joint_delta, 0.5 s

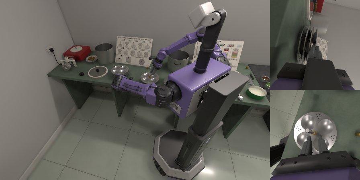R joints 117 29 47 100 111 41 -33, 530 -54 83, 14 40 -90, 95 -31 1, 24. L joints 93 30 36 78 -56 62 52, 727 210 66, 97 -22 -2, 2 -1 100, 3. Torso joints 696. Base. Camera -289 617 871, 63 -36 -69, -54 -84 -6

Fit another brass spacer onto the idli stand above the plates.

R611538383584404390790500 L535516499534516487488497 B500500500
